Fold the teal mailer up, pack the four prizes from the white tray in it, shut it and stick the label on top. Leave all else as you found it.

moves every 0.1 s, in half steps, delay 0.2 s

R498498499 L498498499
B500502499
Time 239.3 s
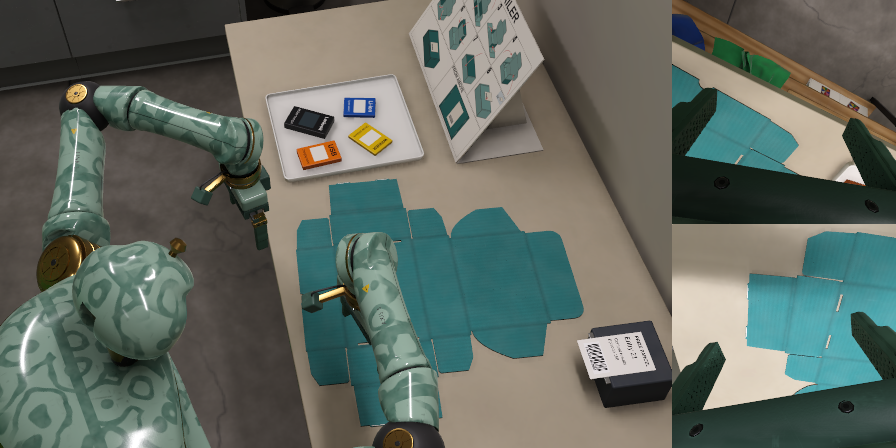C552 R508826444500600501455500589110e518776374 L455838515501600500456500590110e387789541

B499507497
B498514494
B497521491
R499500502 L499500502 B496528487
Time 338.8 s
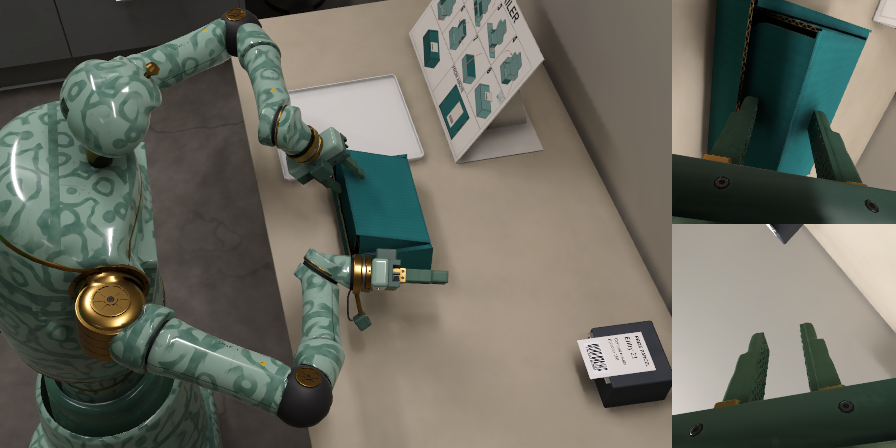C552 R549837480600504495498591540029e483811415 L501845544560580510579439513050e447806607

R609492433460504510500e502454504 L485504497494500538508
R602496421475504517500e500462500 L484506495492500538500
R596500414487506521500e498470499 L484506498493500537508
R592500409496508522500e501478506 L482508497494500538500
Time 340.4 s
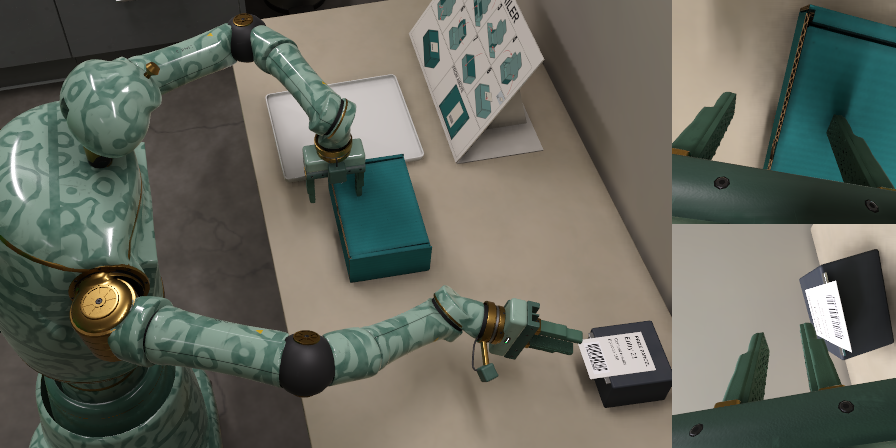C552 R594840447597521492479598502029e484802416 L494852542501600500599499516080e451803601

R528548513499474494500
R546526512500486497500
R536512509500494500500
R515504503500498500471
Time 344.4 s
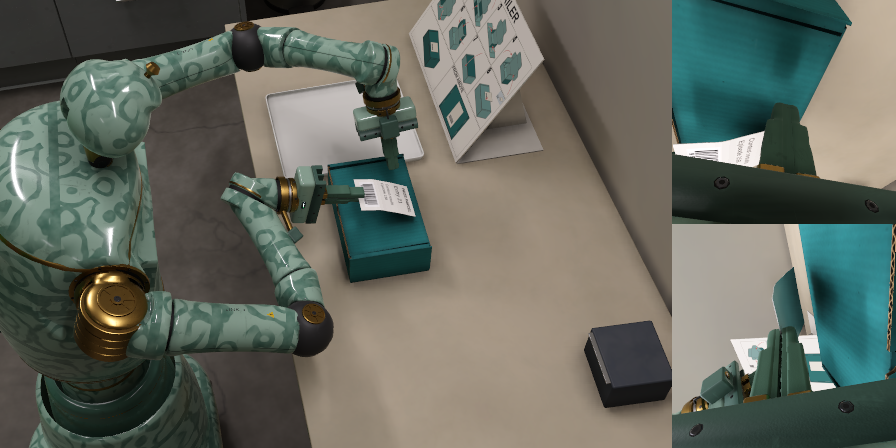C552 R508837529596521517479598496000e482832454 L522840551516595472597490521000e452807600

R490546500496500519500e494514501 L512510437
R493526500498500513500e499504502 L514514423
L513518425
R498500499 L509530444
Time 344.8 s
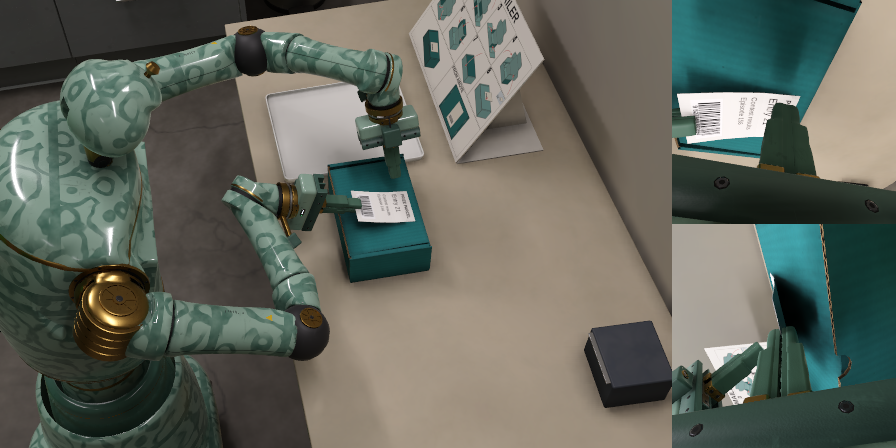C552 R506848530593534517467594494000e480835454 L524842541515595472597490521000e456808592

L504540468
L501536486
L499524494
L498512499
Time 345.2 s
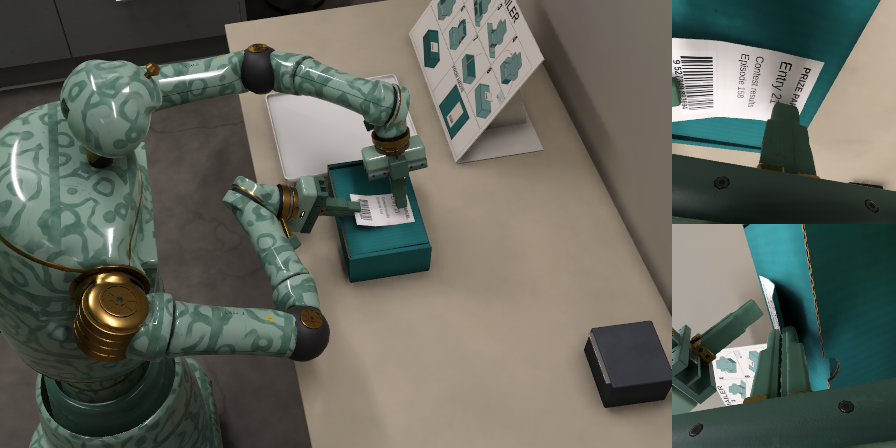C552 R506848530592534517466594494000e481835454 L526849531515595472597490521000e458812587

R499498502500500500512
R499494502
R496490499
R485490497
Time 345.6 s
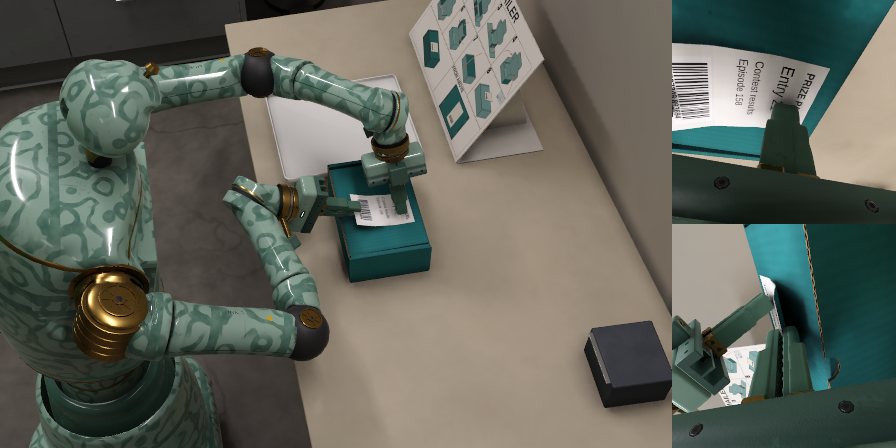C552 R506848530592534516466594494012e481835454 L526850531516595472597490521000e458812587

R472492494 L500506500
R465492494 L498492499
R465490487501500498511 L492480497
R479488455e490526470 L463480493
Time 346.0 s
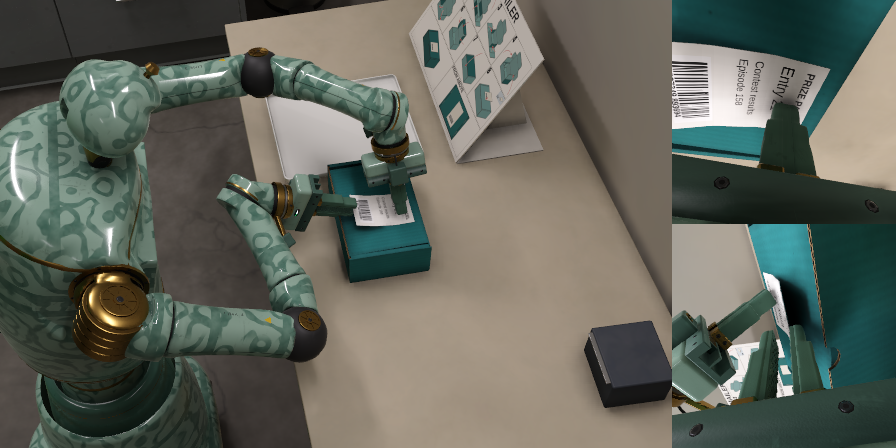C552 R502846529592534517466594494012e478840455 L526850531516595472597490521000e458812587

R498484422500502500522e503512432 L438494489
R512480409e508496414 L452516492
R521478411500500500512e511482411 L482528497
R528476419e514466411 L496520499
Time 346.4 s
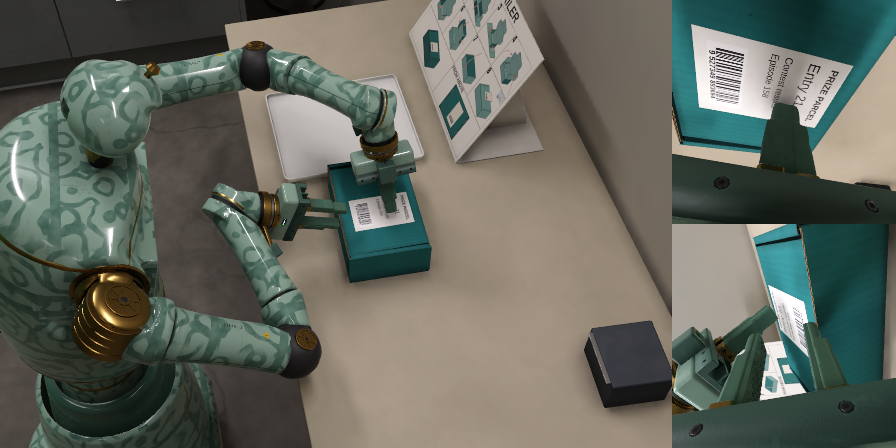C552 R499843518592534517466594494034e478843443 L517848529516595472597489521000e456812593

R534472423500502500512e512452412 L498506499
R538470428e508442412 L497492500
R539470430500502500512e501440411 L491480498
R543470432e494440411 L463480493
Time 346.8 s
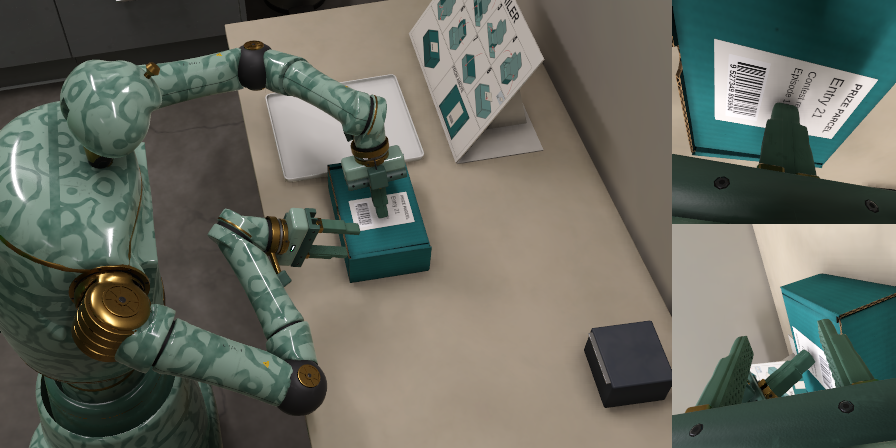C552 R505838500592534517466594494058e480833424 L516851529516595472597490521000e455813593

R541470441 L437496488
R526480465 L453514493
L482526497
L497520500
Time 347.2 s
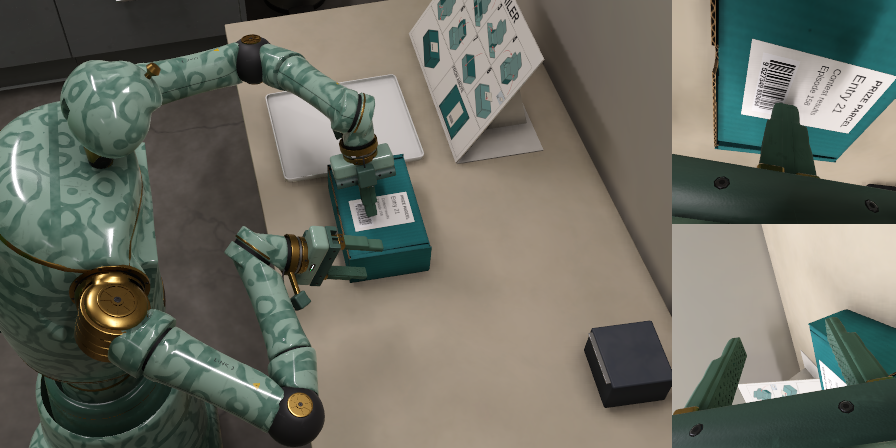C552 R513832487593534516466594495070e478823408 L508849528516595472597490521000e453812598

L499502502500500500519
L499472504
L497440515499500502528
L492432544
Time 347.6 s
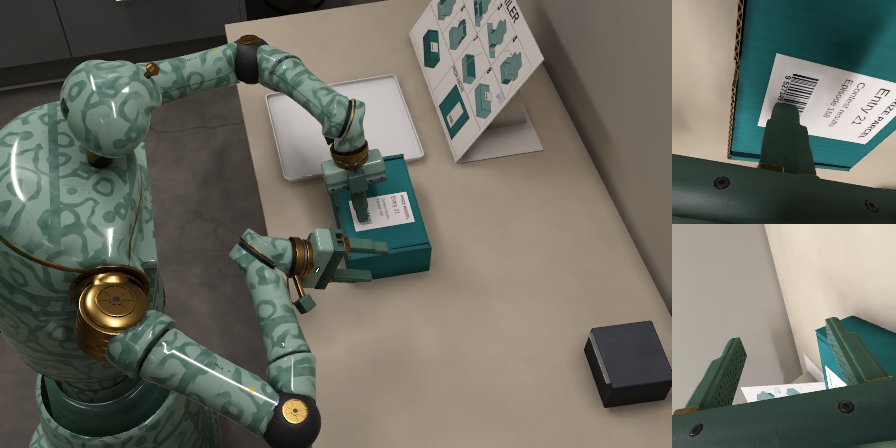C552 R514832486592534516466594495070e478823408 L507851527516595472597490521018e453812598

L488444573500502500512
L486454589
L487458595500500500513
R498498499 L486458597
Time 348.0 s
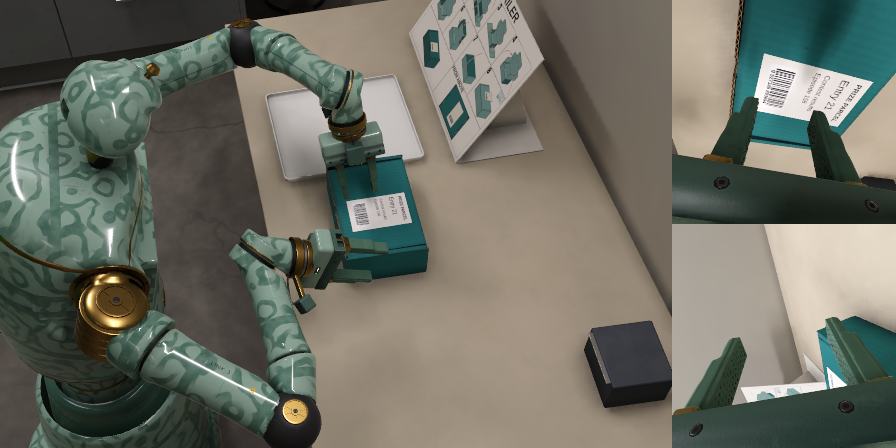C552 R514831486592534516466594495070e478823408 L505838539516594471597490521045e448805607

L486458597502500501512
L486460597
L486464589
L491476556
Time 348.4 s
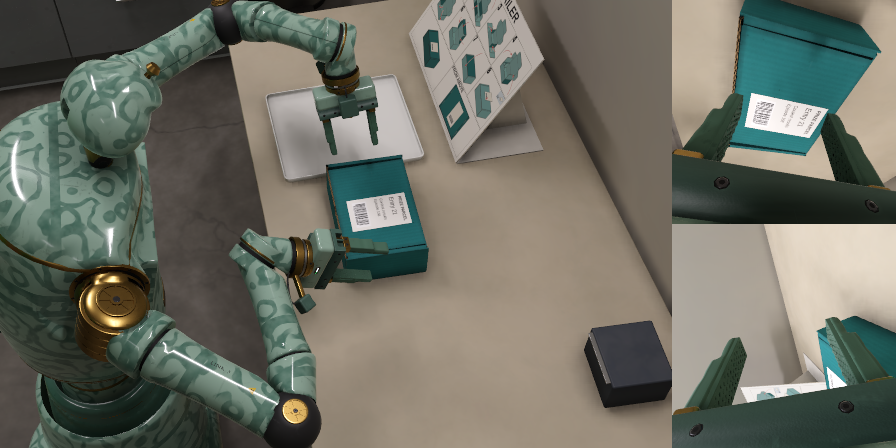C552 R514831486592534516466594494070e478823408 L503829560516595472597490521070e438801618

L496490519
hold
L500500500500500500500
hold
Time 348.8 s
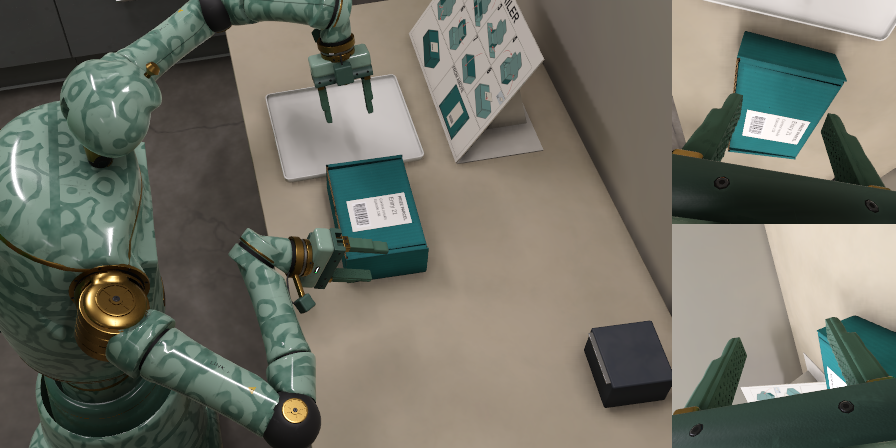C552 R514831486592534516466594494070e478823408 L501825570516595472597490521070e435799620

hold
hold
hold
hold
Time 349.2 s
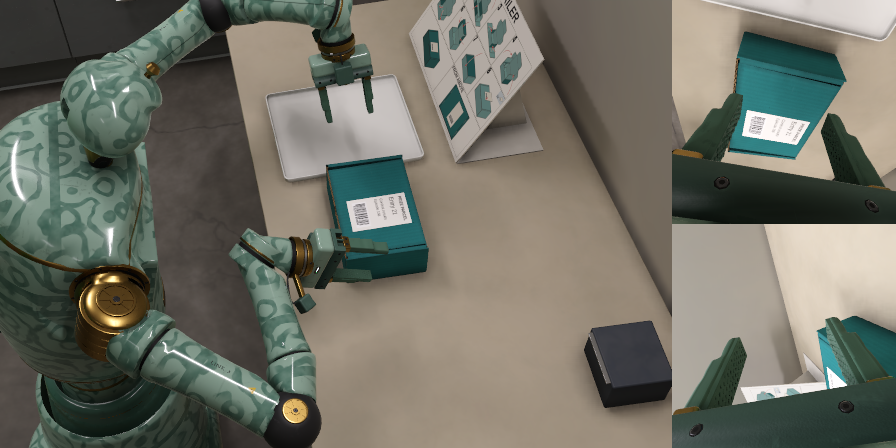C552 R514831486592534516466594494070e478823408 L501825570516595472597490521070e435799620

hold
hold
hold
hold
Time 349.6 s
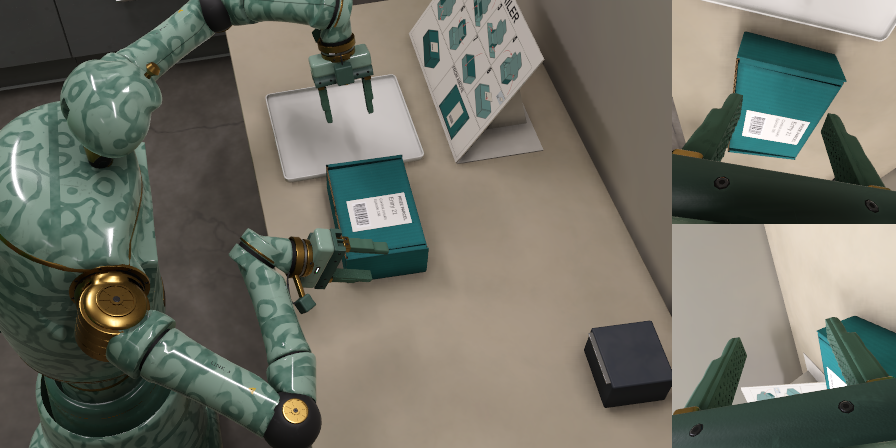C552 R514831486592534516466594494070e478823408 L501825570516595472597490521070e435799620

hold
hold
hold
hold
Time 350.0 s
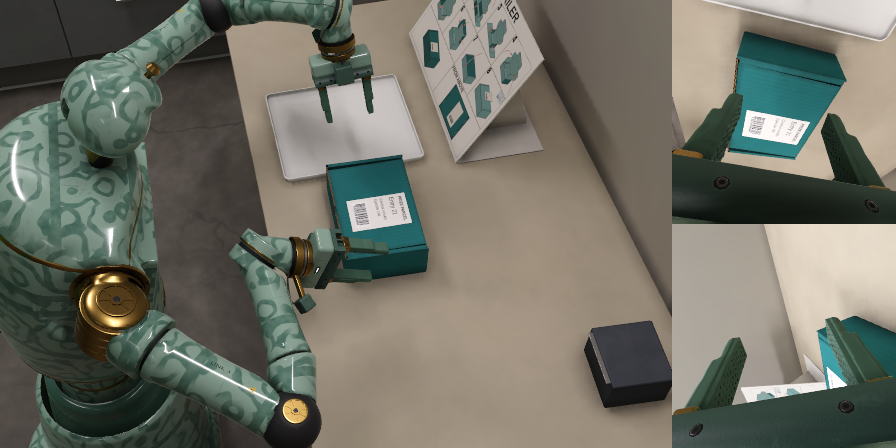C552 R514831486592534516466594494070e478823408 L501825570516595472597490521070e435799620

done
